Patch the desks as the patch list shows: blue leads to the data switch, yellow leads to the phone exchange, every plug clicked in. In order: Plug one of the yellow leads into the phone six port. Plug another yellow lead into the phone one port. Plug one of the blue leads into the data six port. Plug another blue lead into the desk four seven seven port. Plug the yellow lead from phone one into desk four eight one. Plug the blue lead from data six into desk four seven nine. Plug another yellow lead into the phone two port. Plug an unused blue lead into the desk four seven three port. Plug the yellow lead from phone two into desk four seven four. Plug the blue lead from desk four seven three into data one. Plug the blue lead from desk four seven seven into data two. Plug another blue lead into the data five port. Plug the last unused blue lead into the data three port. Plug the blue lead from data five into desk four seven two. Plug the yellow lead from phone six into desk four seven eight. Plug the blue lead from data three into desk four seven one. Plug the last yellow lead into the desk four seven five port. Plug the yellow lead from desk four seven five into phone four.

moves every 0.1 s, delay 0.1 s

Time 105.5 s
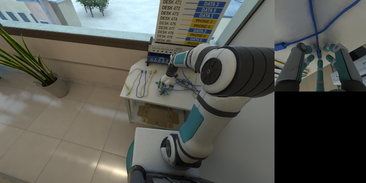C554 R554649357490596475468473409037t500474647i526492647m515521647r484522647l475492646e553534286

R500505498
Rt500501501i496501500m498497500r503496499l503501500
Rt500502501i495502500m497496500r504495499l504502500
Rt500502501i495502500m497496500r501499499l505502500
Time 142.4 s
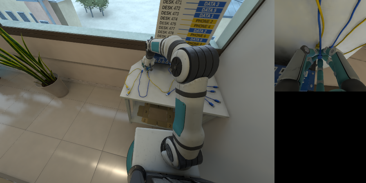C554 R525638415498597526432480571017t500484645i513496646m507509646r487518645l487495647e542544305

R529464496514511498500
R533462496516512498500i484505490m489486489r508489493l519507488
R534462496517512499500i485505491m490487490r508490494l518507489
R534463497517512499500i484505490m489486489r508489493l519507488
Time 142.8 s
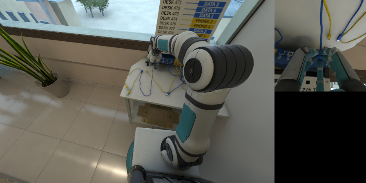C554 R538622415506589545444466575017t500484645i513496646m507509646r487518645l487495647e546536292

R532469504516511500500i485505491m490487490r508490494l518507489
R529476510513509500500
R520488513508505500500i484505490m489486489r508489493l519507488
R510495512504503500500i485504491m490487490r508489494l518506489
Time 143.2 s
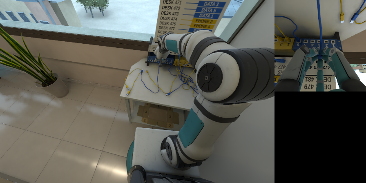C554 R550610418513578561454450573017t500484645i513496646m507509646r487518645l487495647e549532282

R504500507502501500500
R501500502
R501499499501500500500
hold
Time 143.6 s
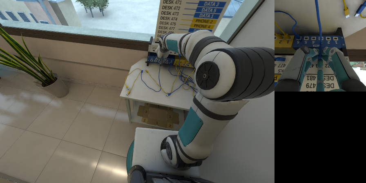C554 R552610421514576563455448573017t500484645i513496646m507509646r487518645l487495647e549533284

R501499499
hold
hold
R502499503502500500500
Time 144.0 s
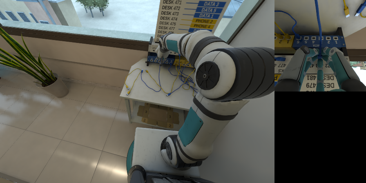C554 R552610421514576564455448573017t500484645i513496646m507509646r487518645l487495647e549533284

R503499507503500500500
R503499509
R503499509
R503498508
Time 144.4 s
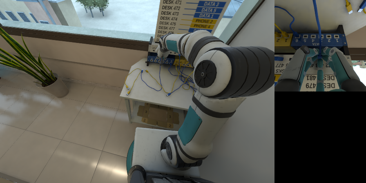C554 R553610424514574565455446571017t500484645i513496646m507509646r487518645l487495647e549534285

R503499506501500500500
R503499506503500499500
R503500506504500499500t500509495i484505490m489486489r508489493l519507488
R503499507504500499500t500510494i481507488m487484487r509487492l521508486
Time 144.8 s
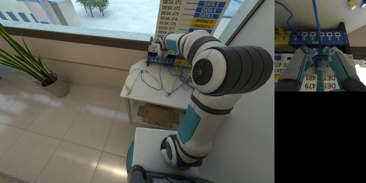C554 R554610427515573567455445570016t500484645i514495646m508508646r488517645l487495647e549534288

R503498506505500499500t500512494i479507487m486483486r510486491l523509485
Rt500513493i478508486m485483485r510485490l524510484
hold
Rl524510483
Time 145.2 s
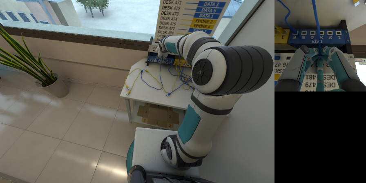C554 R554610428516569570454442568016t500483645i514494646m508507646r488517644l488494647e549534288

hold
R501496503t500512493i479508487m486484486r509487491l522509484
R501493503502500500500t500511495i482507489m487486488r508488493l520509487
R501490502503500500500t500510495i483507490m488487489r507490494l519508488
R501488501t500509495i484507491m488488490r506491494l518508489
R501487502m489488490r506491494l517508489
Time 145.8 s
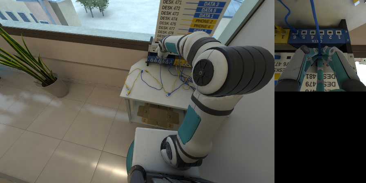C554 R554609428516569571455442567016t500483645i514494646m508507646r488516645l487494648e549534287

R502489504t500508496i485506491m489489490r503496497
R503492507t500507497i486505492m490488491r500500501l517507490
R504495510t500506497l516507490
R504496512i487505493m491489491r499502501
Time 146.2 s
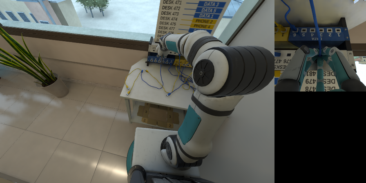C554 R554607429516569571455442567009t500484645i513495646m508508647r493509640l487494648e549534287

R504495511m490489491r500501500
R504496512i488506494m491491493r499501501l515507491
R504496512t500504499i492504497m493495496r497504503l510506494
hold
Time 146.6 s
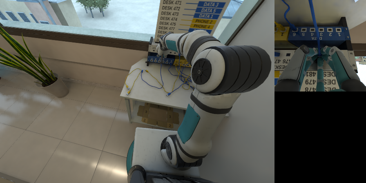C554 R554607430516569570455442568011t500483645i514493646m508507646r493511641l488493648e549535290

hold
hold
R502499506t500504498i492505496m494497496l508506494
R500500501t500501499i497503498m498502498r497504503l502504496
R500500499t500498501i504501500m502508500r496505504l495502498
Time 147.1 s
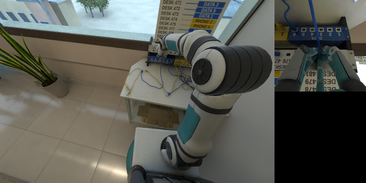C554 R554607430516569571455441567013t500482645i514493646m508507647r491512643l487493648e549535289

R500498498t500496501i506500501m504509500l493500499
R499494494i507499501m505509501r496504503l493500500
R496490486501499500500t500497501m503505500r497504502
R490485474500497499500i502500500m501502500l498500500
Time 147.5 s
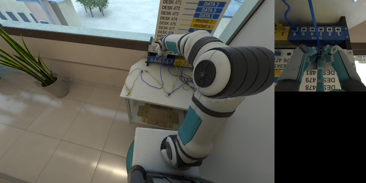C554 R553606427516568572454441566026t500479646i520493647m512517646r488517646l480493647e549534286

R482483465497493497500t500498500i502500500m501502500r499502500l498499500
R472487460493488495500t500495500i504499500m503504500r497504500l495498500
R465494462488484493500i504498500
R462503482486481492500t500497500l497499500
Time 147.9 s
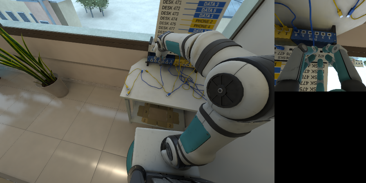C554 R543601413511572569443448563033t500474647i523493647m514520646r485520647l476492647e549530273

R463511505485479493500
R471523522483480494500
R481532527483481495500
R490543521482481498500
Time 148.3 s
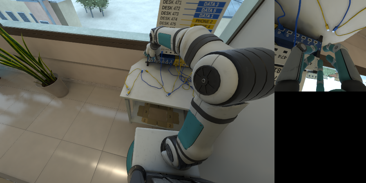C554 R529608415501585552421469553037t500473647i525492647m516521646r484522647l475492647e546532281

R497550510480480500500
R501549503482482501500
R501543501487486502500
R501530500492491502500
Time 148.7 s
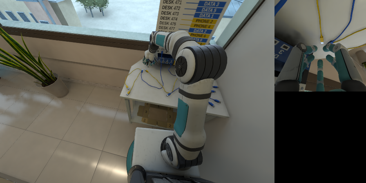C554 R527631419490597524408482535038t500473647i525492647m516521646r484522647l475492647e545544306

R501517499495495502500
R501507499
R501502499499500500500
R501500499
